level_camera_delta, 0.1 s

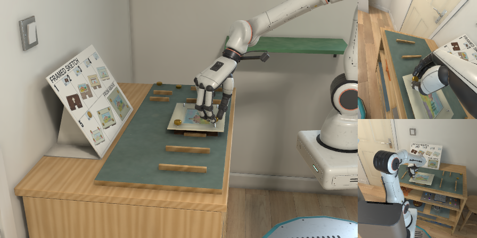R 120 574 1369, -1 100 0, -81 -1 -59, 16, tips 22 49 176, 33 86 177, 9 86 177, -14 60 80, -31 59 72. Base. Camera 664, 0 39 92, 100 1 0

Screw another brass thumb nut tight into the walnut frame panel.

R500501500501500500486t501511497i499495498m500494498r500500500l501500501 B500500500
